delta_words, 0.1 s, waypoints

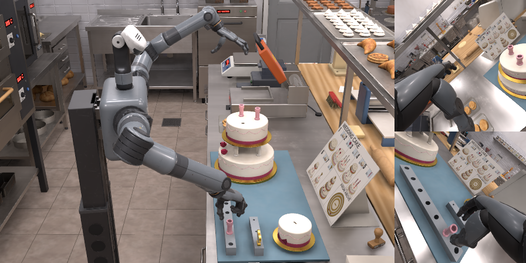R 102 1002 1330, -1 100 1, 90 0 43, 47, tips 17 15 124, 26 78 125, 6 78 125, -13 41 66. L 148 656 2156, 0 100 0, -99 0 15, 96, tips 17 37 106, 32 -130 106, 6 -131 107, -20 -130 104. Base. Camera 1138, -1 45 89, 100 2 0

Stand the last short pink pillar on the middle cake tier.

R down 3 away 1 tipaway 0 open 1t500500500i500500500m500500500r500500499 L away 1 tipnear 1t500500500i500500501m500500501r500500500 B500500500
